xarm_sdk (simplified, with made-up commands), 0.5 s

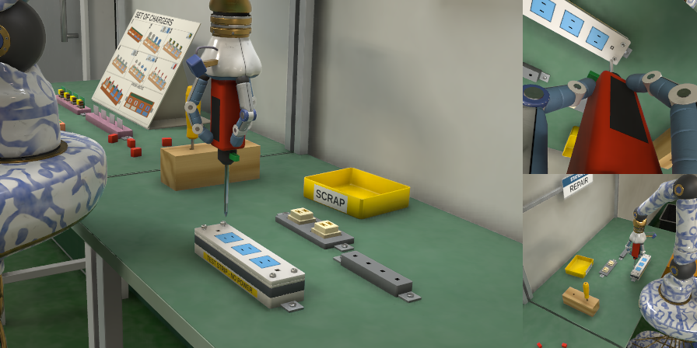R 243 -264 189, 0 1 -100, 42 91 1, 38, tips 0 -24 143, 26 13 145, -26 12 145. Base. Camera -674 -937 467, 80 53 -28, 56 -83 3
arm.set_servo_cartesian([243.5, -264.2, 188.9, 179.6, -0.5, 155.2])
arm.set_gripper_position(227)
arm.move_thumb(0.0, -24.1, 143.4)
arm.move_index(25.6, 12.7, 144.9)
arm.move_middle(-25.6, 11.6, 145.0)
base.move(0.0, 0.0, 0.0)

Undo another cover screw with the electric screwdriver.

arm.set_servo_cartesian([205.2, -354.3, 189.7, 179.6, -0.5, 155.2])
arm.set_gripper_position(137)
arm.move_thumb(0.0, -1.6, 131.4)
arm.move_index(-10.3, -5.6, 120.9)
arm.move_middle(10.8, -6.4, 121.0)
